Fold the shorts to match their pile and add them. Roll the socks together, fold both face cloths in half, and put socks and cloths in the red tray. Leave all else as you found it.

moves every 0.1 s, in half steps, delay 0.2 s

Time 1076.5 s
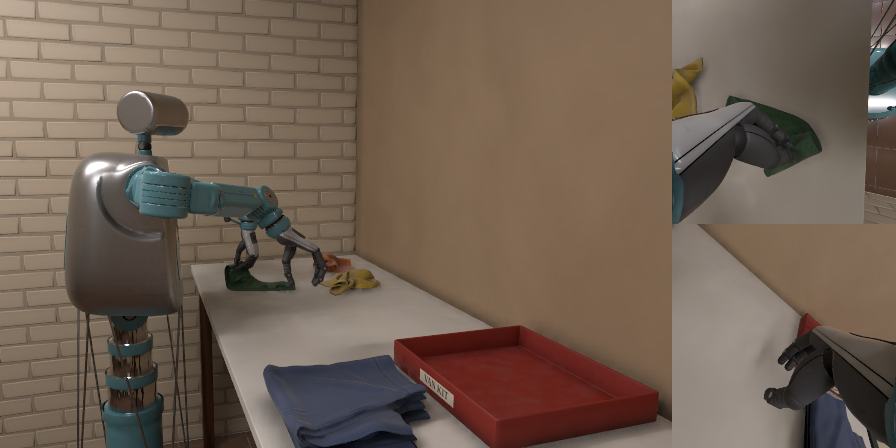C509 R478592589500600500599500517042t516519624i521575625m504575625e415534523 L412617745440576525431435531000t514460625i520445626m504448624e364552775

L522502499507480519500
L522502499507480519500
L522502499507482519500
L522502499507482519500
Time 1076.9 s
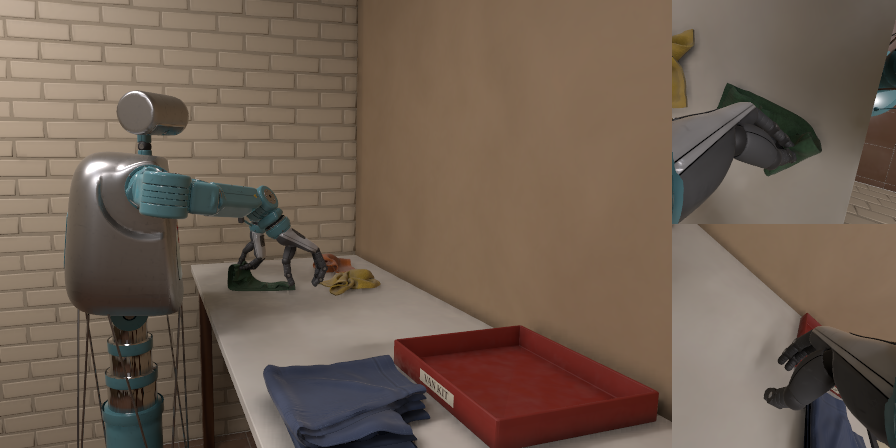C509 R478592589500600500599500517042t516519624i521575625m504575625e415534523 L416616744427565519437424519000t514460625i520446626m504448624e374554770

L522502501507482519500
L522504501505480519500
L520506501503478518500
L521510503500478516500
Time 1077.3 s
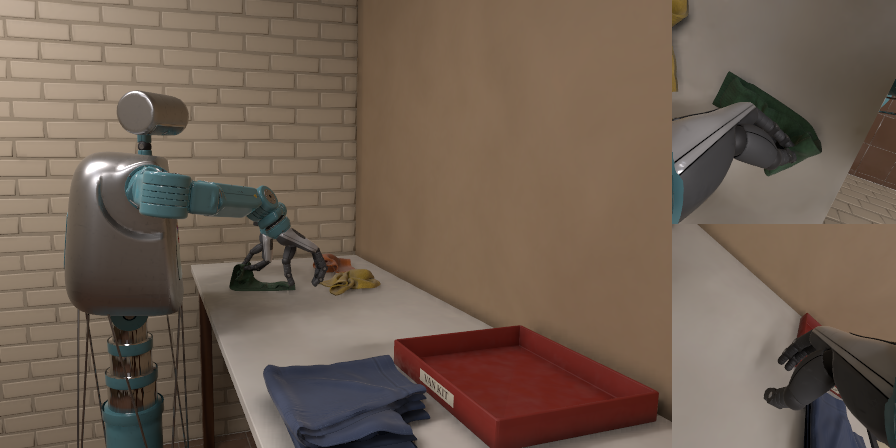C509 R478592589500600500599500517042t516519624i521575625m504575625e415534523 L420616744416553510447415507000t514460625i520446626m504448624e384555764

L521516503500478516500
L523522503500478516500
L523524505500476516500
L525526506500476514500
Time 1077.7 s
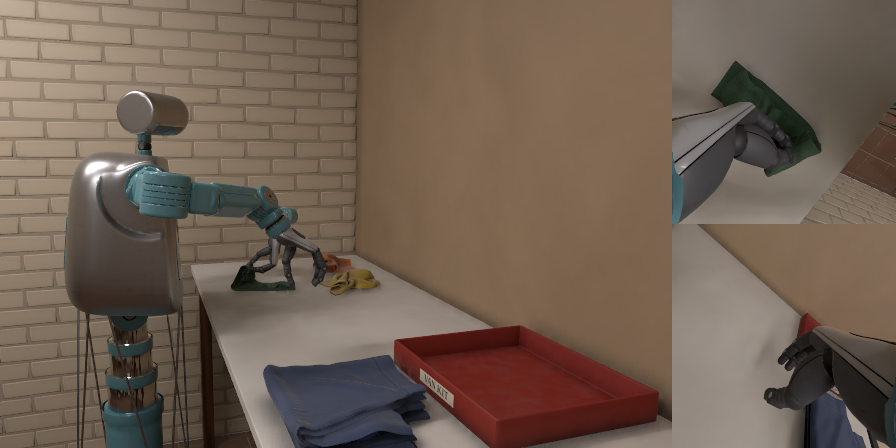C509 R478592589500600500599500517042t516519624i521575625m504575625e415534523 L425619744409542496459409499000t514460625i520446626m504448624e392558757

L521528505498478514500
L512518502
L504506501500496502500
hold
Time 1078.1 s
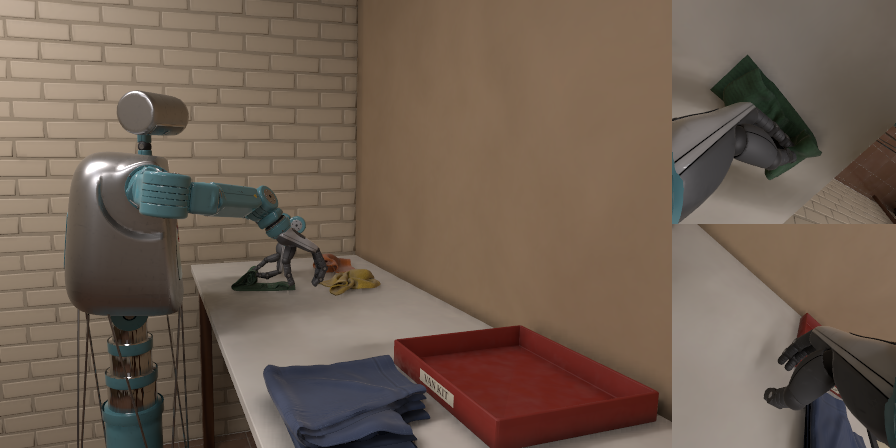C509 R478592589500600500599500517042t516519624i521575625m504575625e415534523 L429624744407531480470405494000t514460625i520446626m504448624e400562745

hold
hold
L502500500
L502500500502502498500t504478490i500514493m501503498
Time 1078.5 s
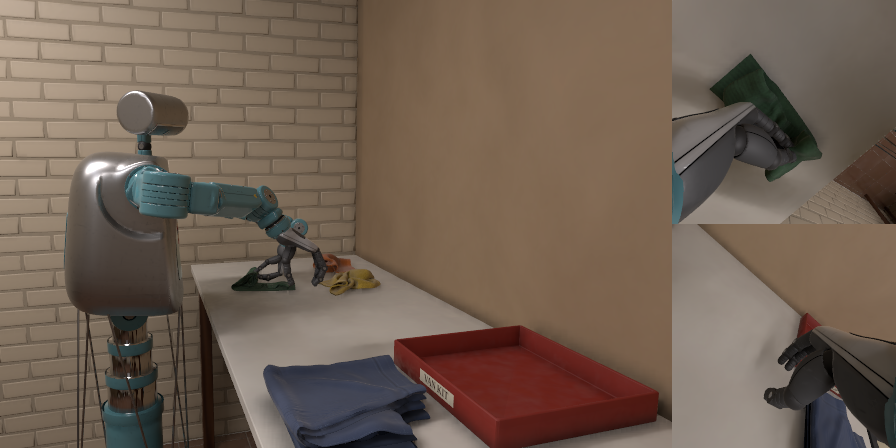C509 R478592589500600500599500517042t516519624i521575625m504575625e415534523 L429624744407531480470405493000t514460625i520446626m504448624e400562745

L504500499501504496500t502496497i501501498m500494500
L504500499501504494500t501509499i501491499m500489501
L504500499t501512500i501490500m500489501
L502500500501502496500t501513500i501490500m500492501
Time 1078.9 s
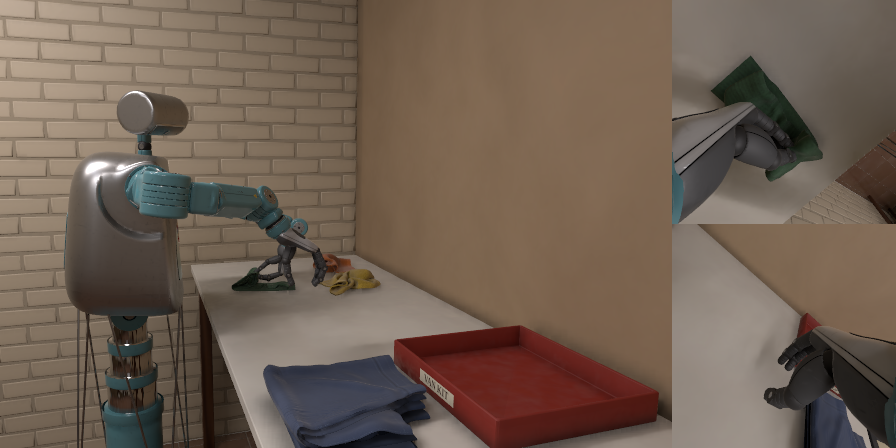C509 R478592589500600500599500517042t516519624i521575625m504575625e415534523 L430624744407533482467406493000t514460624i521444625m504445624e400561746

Lt500506501i500496501m500497501
Lt500501500
Li500501500
Lt500499500
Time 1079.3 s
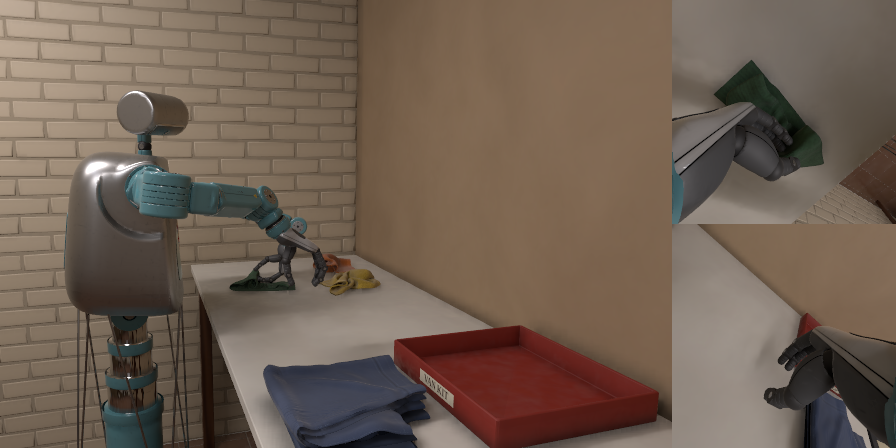C509 R478592589500600500599500517042t516519624i521575625m504575625e415534523 L430624744408536483465407493022t515472624i521434625m504435625e399561747

hold
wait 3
L519492503502502488500t500503500i500497500m500497500
L533484505504504473500t500509500i500491500m500491500
L529480504505504467500t500514500i500486500m500486499
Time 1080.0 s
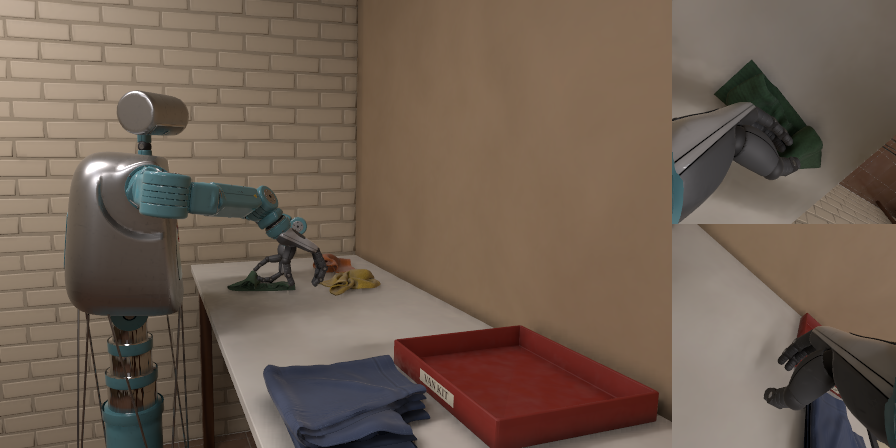C509 R478592589500600500599500517042t516519624i521575625m504575625e415534523 L431624744408536483464407493021t515471624i521435625m504435626e399561748

L514478502505502469500t500517500i500483500m500485500
L504474499503500469500t500517500i500483500m500483500e452474558
L498470498503500469500
L496468499503502469500
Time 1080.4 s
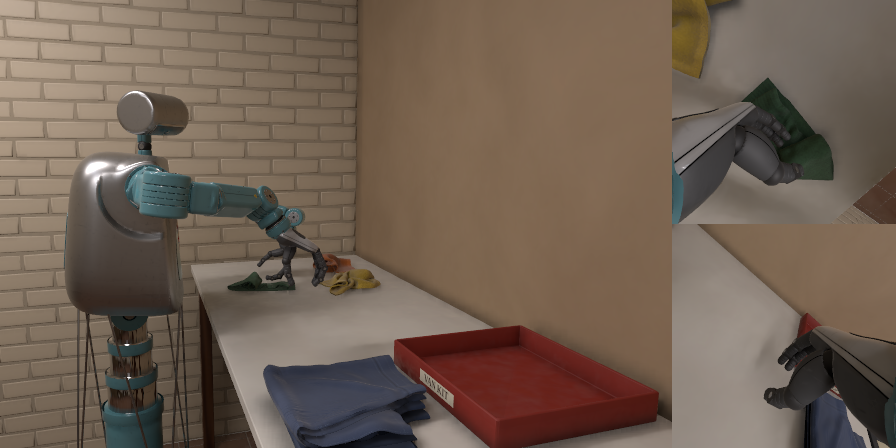C509 R478592589500600500599500517042t516519624i521575625m504575625e415534523 L436620745419557487444418490052t515486624i521419625m504420625e391556758

L496466499505502467500
L493468497505500467500
L493472497503500469500
L493478497504502471500
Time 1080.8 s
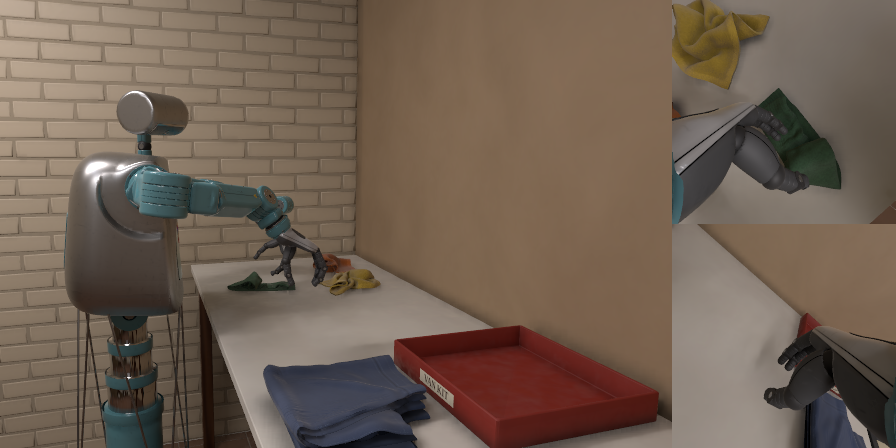C509 R478592589500600500599500517042t516519624i521575625m504575625e415534523 L436614745435575491425434488070t515495624i521411625m504411625e379552768

L493482497503502469500
L490488498503502469500
L484494498503502469500
L477496497503504469500
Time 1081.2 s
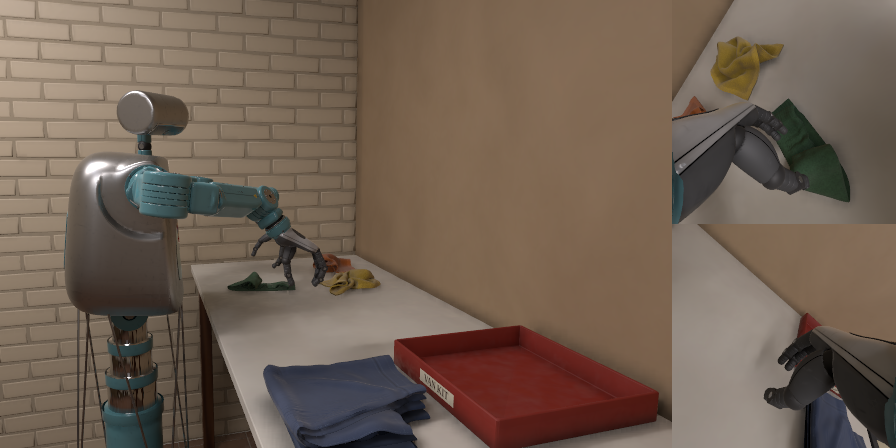C509 R478592589500600500599500517042t516519624i521575625m504575625e415534523 L436610744454589494412454487070t515495624i521411625m504410625e368550774

L471496498503504469500
L465496497503504469500
L461496496503504469500
L455498495501504467500
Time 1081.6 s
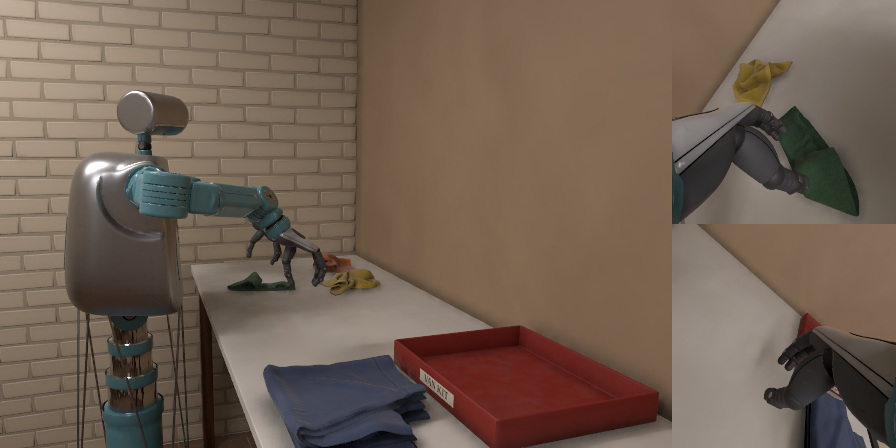C509 R478592589500600500599500517042t516519624i521575625m504575625e415534523 L431609744476597497404476489070t515495624i521411625m504410625e353550778

L451498495501502467500
L449500496503502469500
L450500493504504471500
L469500495502504484500
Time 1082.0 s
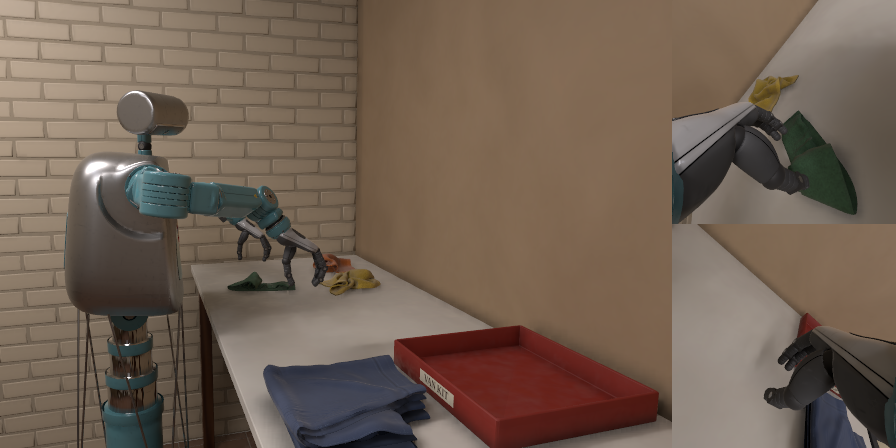C509 R478592589500600500599500517042t516519624i521575625m504575625e415534523 L422609743500600500400500491070t515495624i521411625m504410625e335548779

hold
L500500502500500500500
hold
hold
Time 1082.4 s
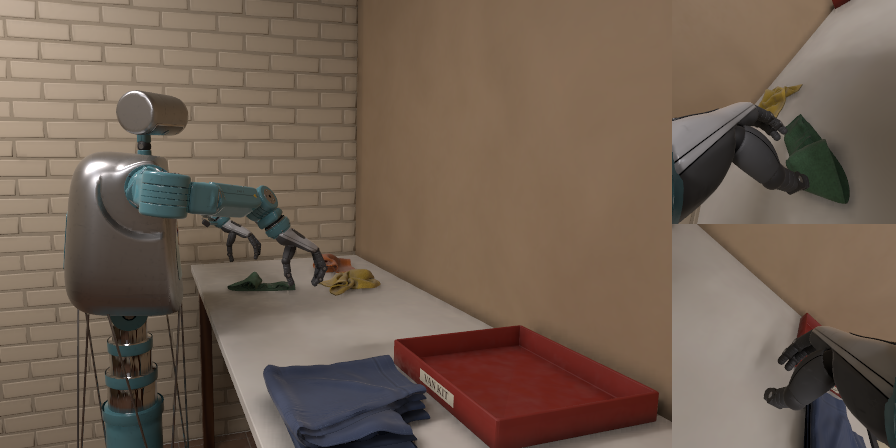C509 R478592589500600500599500517042t516519624i521575625m504575625e415534523 L417609742510599501401510493070t515495624i521411625m504410625e328546779

L492514503500502498500t500496500i500503500m500503500
L487526506499504494500t500494500i500506500m500505500
L483530507501504494500t500495500m500505500
L485530506501504494500i500502500m500501500
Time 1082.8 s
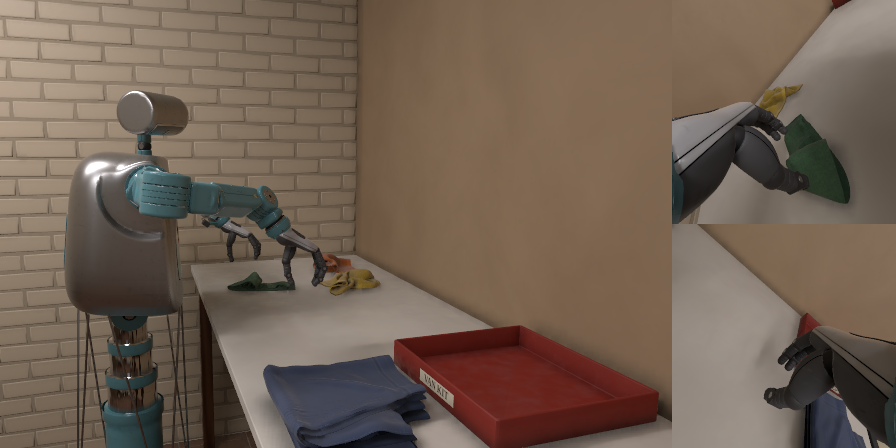C509 R478592589500600500599500517042t516519624i521575625m504575625e415534523 L416611743512599501401512494064t515493624i521413625m504413625e326545778

L489532506499504494500t500490500i499506500m500503500
L489532506499504492500t500498500i500502500m500501500
L490532503501504492500t500501500i499500500
L492530503501504494500i500498500
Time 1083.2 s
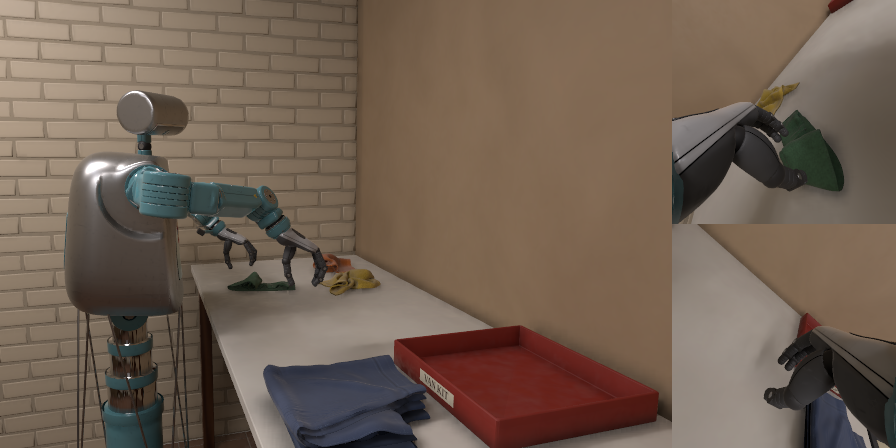C509 R478592589500600500599500517042t516519624i521575625m504575625e415534523 L413618744517598500402517497053t515485624i521419625m504416626e323546778

L496530501499502496500
L498532500499502496500
L500534500
L500532500
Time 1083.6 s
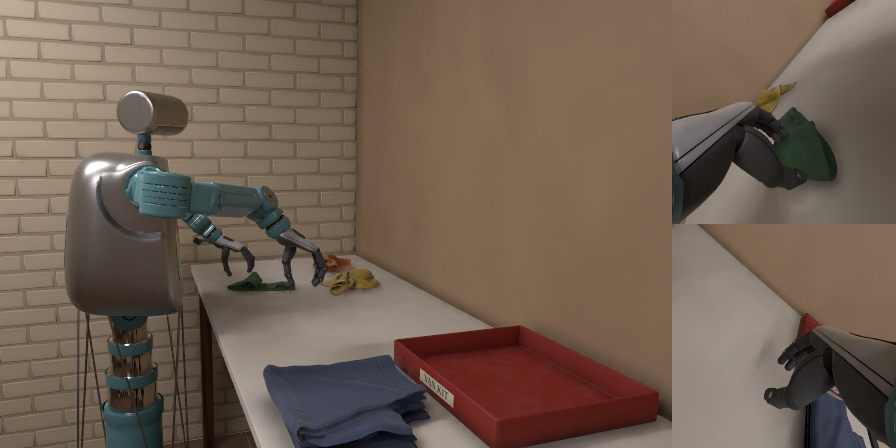C509 R478592589500600500599500517042t516519624i521575625m504575625e415534523 L413624744521598500402521499057t515489624i521417625m504416625e324548778

L500532500
L500530500
L500518500
L500506500
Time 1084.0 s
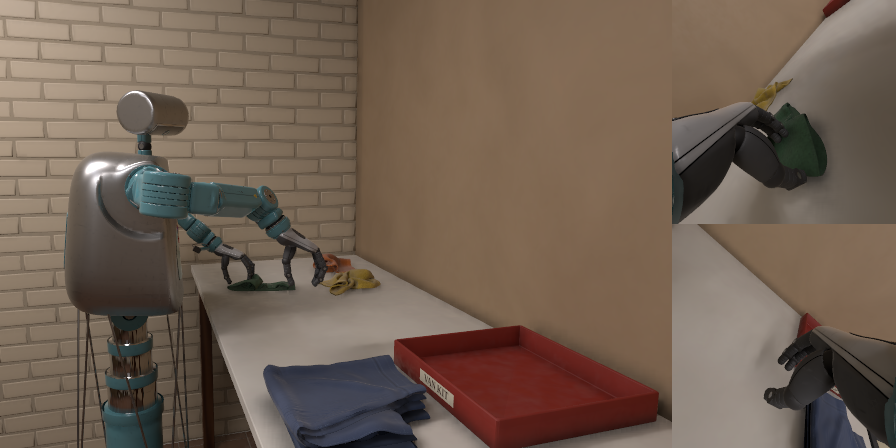C509 R478592589500600500599500517042t516519624i521575625m504575625e415534523 L412631744521598500402521499058t515489624i521417625m504416625e326551777

Lm500501500
hold
Lt500497500i500503500m500503500
L506502501501500494500t500491500i500508500m500508500
L512502502500500488500t500488500i500512500m500512500
